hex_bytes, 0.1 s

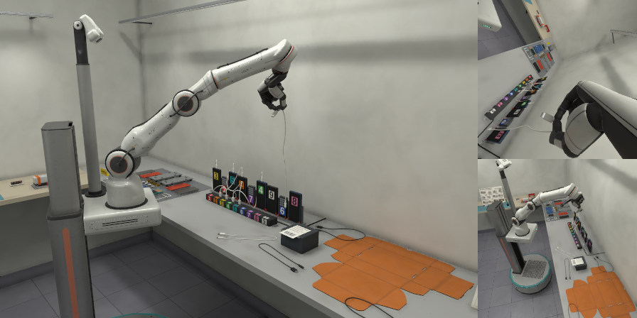R 168 191 1669, 38 87 32, -64 -1 77, 0, tips 24 56 155, 27 74 157, 9 64 89, -14 61 79, -31 60 72. Base. Camera 1538, 0 24 97, 100 1 0

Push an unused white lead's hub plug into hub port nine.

7F98047F6800800800FFF800800800800800800800800800800800800800800800800800800
